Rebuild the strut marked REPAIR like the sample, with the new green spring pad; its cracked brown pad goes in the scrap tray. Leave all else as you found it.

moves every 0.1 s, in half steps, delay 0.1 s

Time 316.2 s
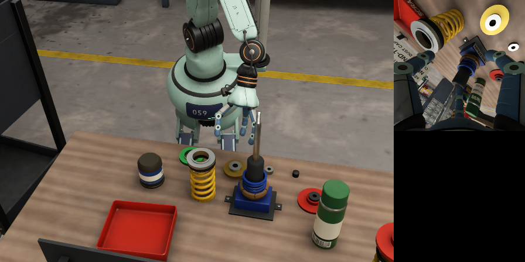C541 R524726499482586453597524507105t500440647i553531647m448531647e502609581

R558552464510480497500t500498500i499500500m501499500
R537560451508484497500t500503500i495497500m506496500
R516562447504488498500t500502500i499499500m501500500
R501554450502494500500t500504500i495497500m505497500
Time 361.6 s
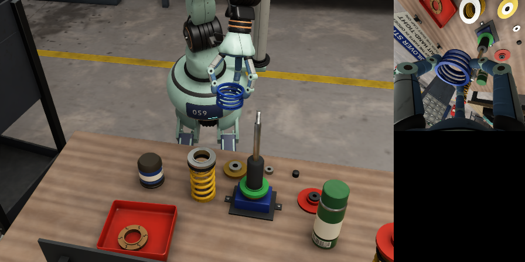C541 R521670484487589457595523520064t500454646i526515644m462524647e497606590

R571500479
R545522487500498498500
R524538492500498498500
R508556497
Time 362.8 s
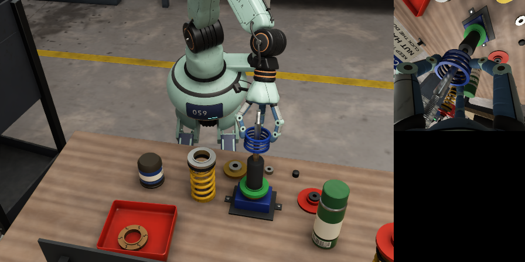C541 R535711480490589456595522524064t500454646i526515644m462524647e506612573

R500536502
R500518502
hold
hold
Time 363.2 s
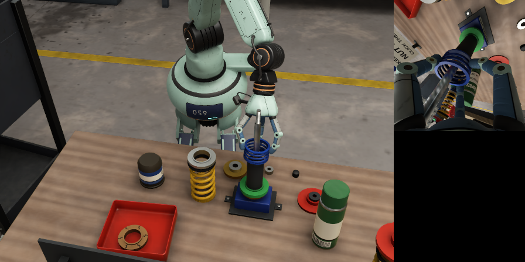C541 R535718480490589456595522524064t500454646i526515644m462524647e507613571

hold
hold
R498500498502500500500
R498502496504500498500
R500504496506500496500
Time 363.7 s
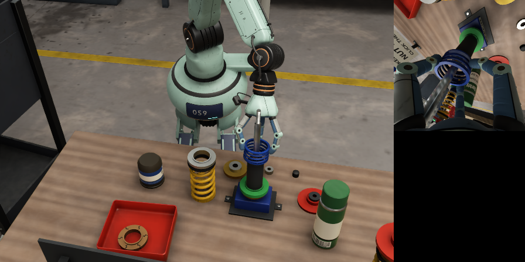C541 R535718480490590458595521524064t500454646i526515644m462524647e507614570

R500504498506500496500
R498504498506500498500
R500502498506500498500
R500502498506500496500
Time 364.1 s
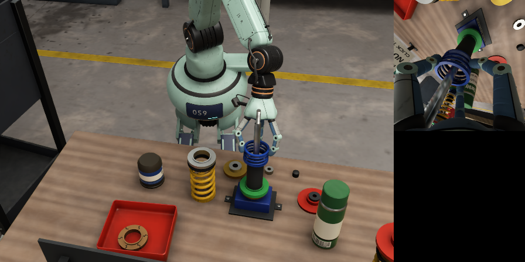C541 R535719479492592461595518525064t500454646i526515644m462524647e507614569

R498504498506500496500
R498510498506500498500
R500516498
R500534498504500500500
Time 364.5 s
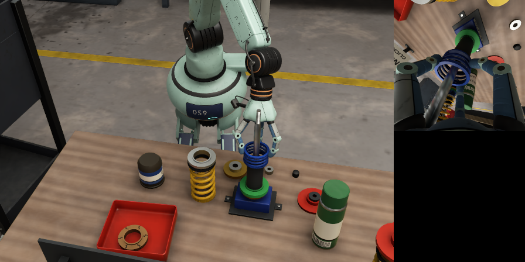C541 R535721479495593465596515525064t500454646i526515644m462524647e507615568

R500552496
R500558496
R500562498
R500560498
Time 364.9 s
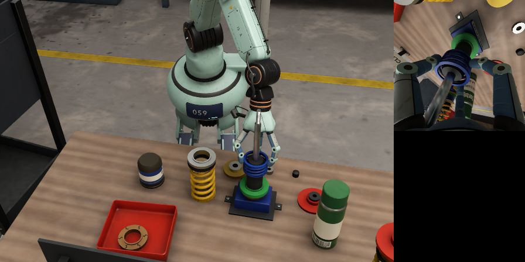C541 R535731479495593464596515525064t500454646i526515644m462524647e509618563

R500558498
R500548498
R500536498
R500520498
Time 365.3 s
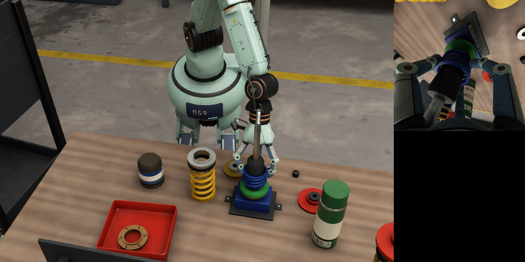C541 R535742479495593465596515525064t500454646i526515644m462524647e511622557

hold
hold
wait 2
R500508496506500498500
R500514496510500495500
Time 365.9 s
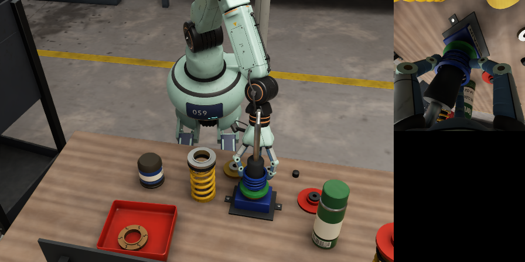C541 R535744479495593465596515525064t500454646i526515644m462524647e512623556

R500516494510500495500
R500516494
R498514494508500499500
R500514494t500508499m506490498
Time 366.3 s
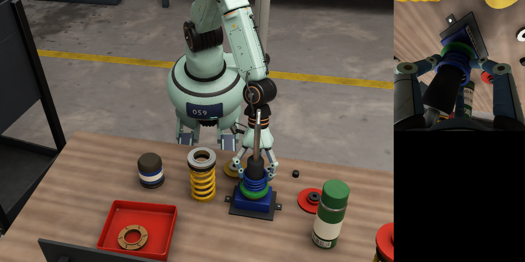C541 R535746479497594466596513526064t500454646i526515644m462524647e512624555

Rt500503500m502496500
R500508494510500499500t500499500i501501500m499500500
Rt500497500i503502500m497501500
Rt500495500i505503501m496502500
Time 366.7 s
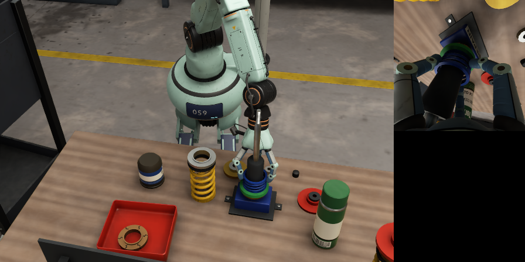C541 R535747479497594466596513526066t500453646i526515644m461525647e512624554

Rt500487500i519511502m489505500
Rt500491500i519511502
Rt500497500m495501499
Ri507504500
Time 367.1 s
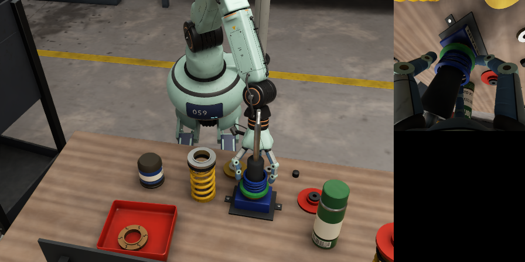C541 R535747479497594466596513526094t500442646i543525646m451529647e512624554

Ri503502500
hold
hold
R500496504t500498500i503502500m498501500
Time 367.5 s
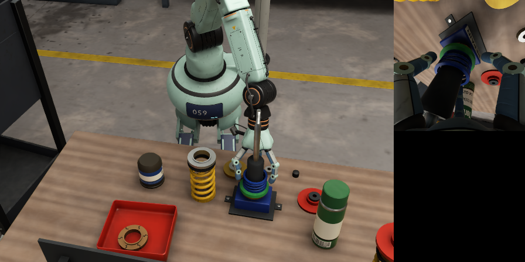C541 R535747479497594466596513526095t500444646i547528646m452528646e512624554

R503484518t500495500i506503500m495503500
R508466534t500490500i510505500m491505500
R509452549
R504438560500506502500i505503500m495503500
